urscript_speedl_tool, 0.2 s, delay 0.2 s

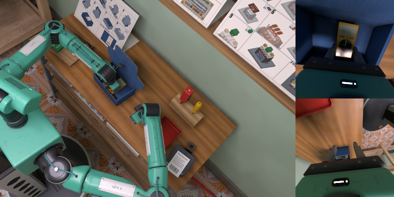R 116 1316 539, -23 94 26, -76 0 -65, 56. L -10 1412 744, 16 98 14, 65 0 -76, 55. Base. Camera 1446, 12 89 43, 99 -13 0

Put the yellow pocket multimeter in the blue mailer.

speedl(in_tool([0.000, 0.000, 0.000, 0.00, 0.00, 0.00]), a=5) # right
rq_move(126) # right
speedl(in_tool([-0.001, 0.000, 0.004, 0.00, 0.00, 0.00]), a=5) # left
rq_move(92) # left
set_base([0.000, 0.000, 0.00])
